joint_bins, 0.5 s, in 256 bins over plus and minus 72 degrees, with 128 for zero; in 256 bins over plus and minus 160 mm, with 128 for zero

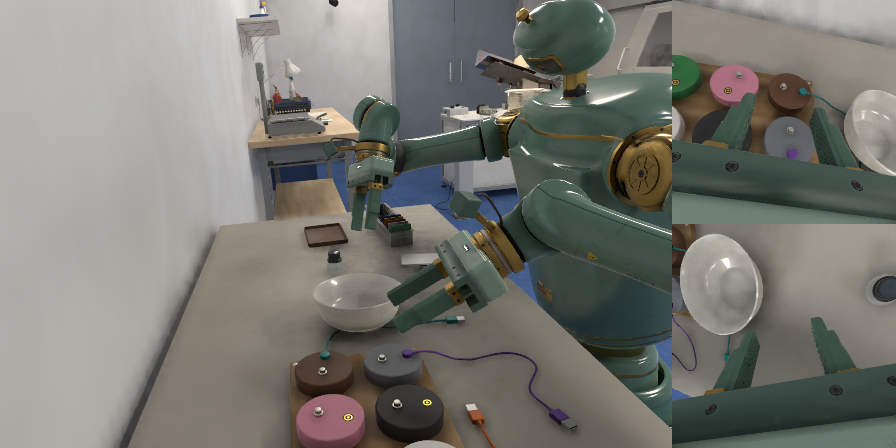R joints 92 23 -60 107 -141 112 26, 524 -10 128, 24 39 -89, 30 -90 -31, 54. L joints 22 77 -4 140 -159 71 34, 528 328 124, 86 -9 -50, -10 -100 1, 57. Torso joints 208. Camera 641 867 419, -7 -95 -31, -99 10 -8

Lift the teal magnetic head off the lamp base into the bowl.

128 120 125 117 126 126 127 93 214 123 44 122 120 155 144 116 127
